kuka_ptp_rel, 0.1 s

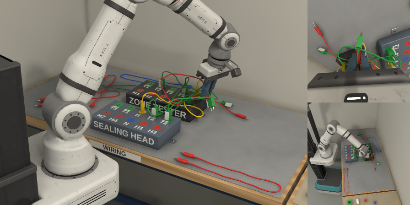R joints 17 26 101 18 58 -113, 565 -89 126, 1 28 -96, -100 7 2, 12. Torso joints 481. Base. Camera -632 -1001 805, 65 63 -43, 70 -71 2

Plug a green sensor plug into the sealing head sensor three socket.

PTP_REL {A1 0.09, A2 0.59, A3 -0.79, A4 0.08, A5 1.52, A6 -3.41}
GRIP(0.0)
